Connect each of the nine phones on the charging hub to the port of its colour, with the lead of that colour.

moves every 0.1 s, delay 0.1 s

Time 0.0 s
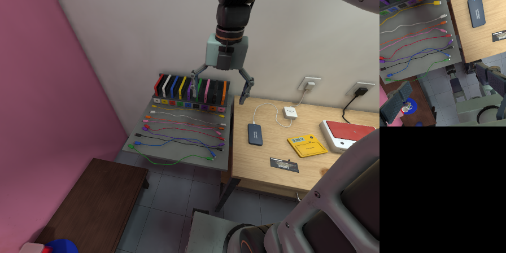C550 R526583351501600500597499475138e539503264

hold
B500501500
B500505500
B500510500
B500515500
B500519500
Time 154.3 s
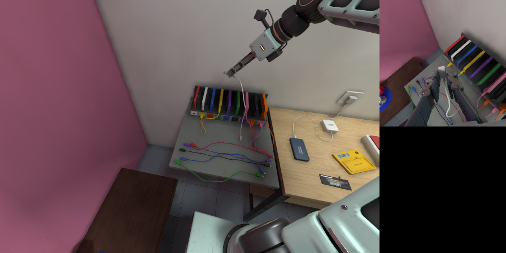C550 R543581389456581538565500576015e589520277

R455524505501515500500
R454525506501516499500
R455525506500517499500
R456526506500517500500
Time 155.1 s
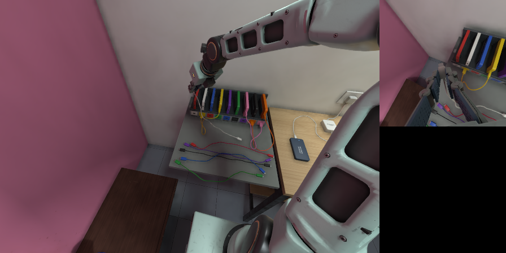C550 R505608396479582554593500537015e552511290

R496550507501517500500e462509523
R503550508500517500500e456511522
R507549508500517500500e451514521
R508550510501518500500e447520521
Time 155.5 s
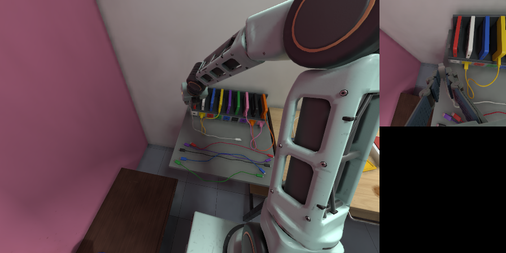C550 R503630399492582557599500513015e535516300

R507550512501518499500e447527523
R505549515501517499500
R505545517501515499500
R505540518501512500500
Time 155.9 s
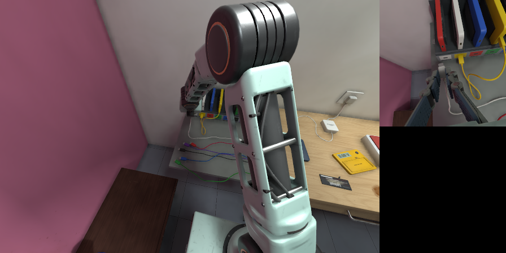C550 R506649403505582557600500491015e519526308

R504529517500507500500
R504520516
R503510510
hold
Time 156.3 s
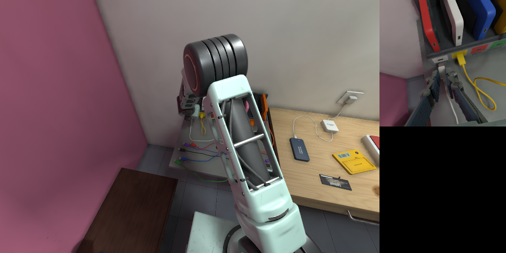C550 R507664411512582556598499479015e512538317

R501499501501500500500
hold
hold
hold
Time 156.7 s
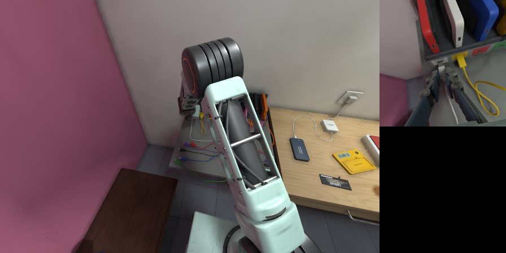C550 R508664411512581557598500479015e511539317

hold
hold
hold
hold
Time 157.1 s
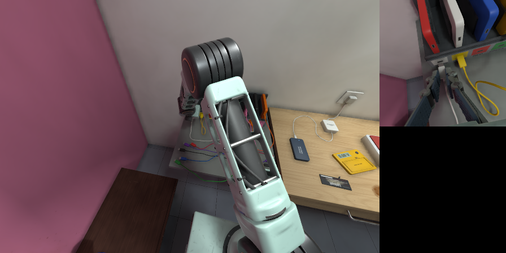C550 R508664411512581557598500479015e511539317

hold
hold
hold
hold
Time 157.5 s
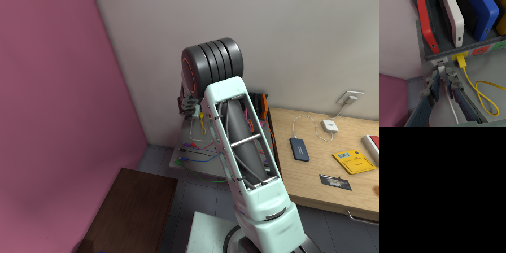C550 R508664411512581557598500479015e511539317

hold
hold
hold
hold
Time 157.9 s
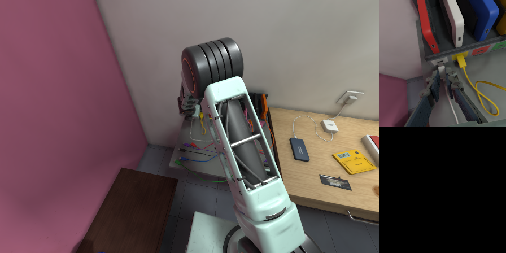C550 R508664411512581557598500479015e511539317

hold
hold
hold
R500501502500499500500
R500502503
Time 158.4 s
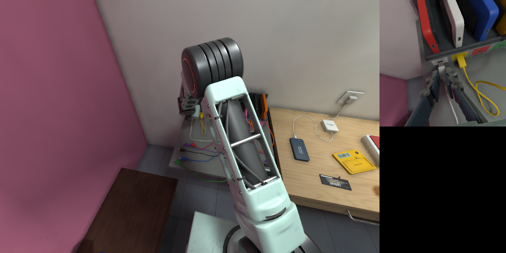C550 R508664411512581557598500479015e511539317

R501502503
R501500503
R501500504
R501500505
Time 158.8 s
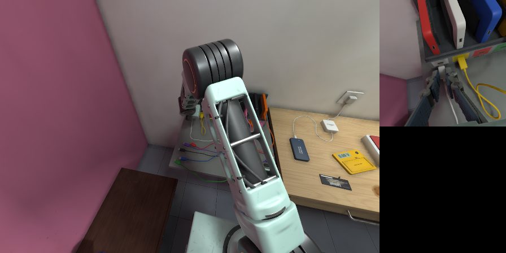C550 R508664413512581557598500480015e512540318

R502500506501500500500
R503499509
R503498512502500499500
R504498515503500499500
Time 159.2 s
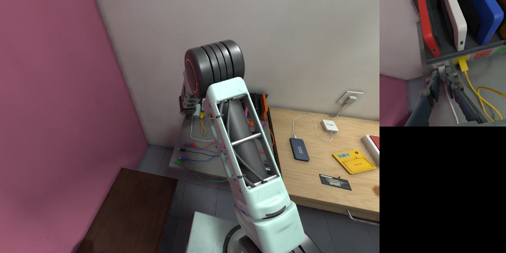C550 R508664414511581557598500480015e513540320

R505497517504500500500
R505496517504500500500
R505496515
R503497511502500499500
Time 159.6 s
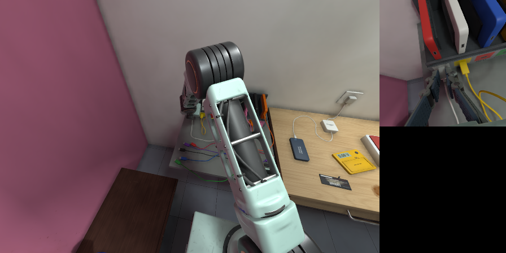C550 R509665416511581558598500481016e513541321

R502498506501500499500
R501499502500500500500
R500499500
R500500498499500500500
